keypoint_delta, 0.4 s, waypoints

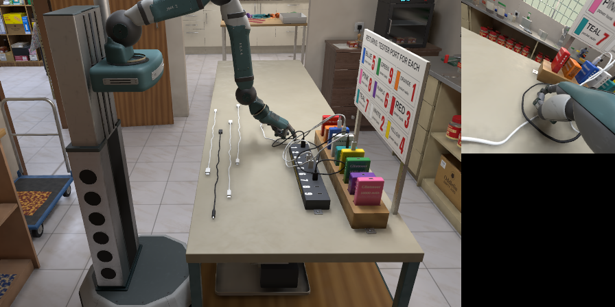R 177 627 1343, 7 97 23, 96 0 -28, 0, tips 33 78 95, 29 110 121, 5 40 64. Base. Camera 639, -1 45 89, 100 1 0

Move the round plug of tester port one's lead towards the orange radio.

R497505585490500499492500506t500500500i500500500m500500500 B500500500
